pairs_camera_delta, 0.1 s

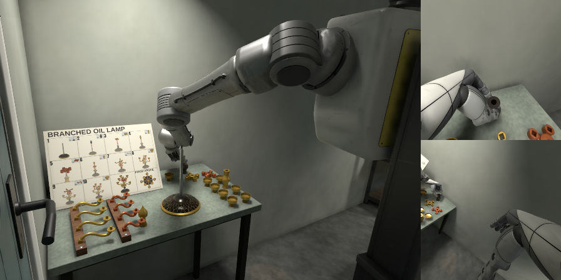R 439 -257 1144, 1 95 30, -55 -25 80, 104, tips 9 -10 133, 25 112 135, 7 113 135, -11 113 131. L -134 110 1307, 44 77 47, 53 20 -83, 9, tips 15 -32 134, 17 -67 136, 7 -47 81, -11 -43 71. Base. Camera 543, 5 -96 -28

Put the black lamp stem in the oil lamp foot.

R: position x=+0 y=+0 z=+0 ring ring_x=+0 ring_y=+0 ring_z=+0 | L: position x=+0 y=+0 z=+0 grip=-9 thumb thumb_x=+1 thumb_y=-11 thumb_z=-3 index index_x=+2 index_y=+13 index_z=-4 middle middle_x=+0 middle_y=+0 middle_z=-3 ring ring_x=+0 ring_y=-1 ring_z=-2 | base forward=+0 left=+0 turn_left=+0.0
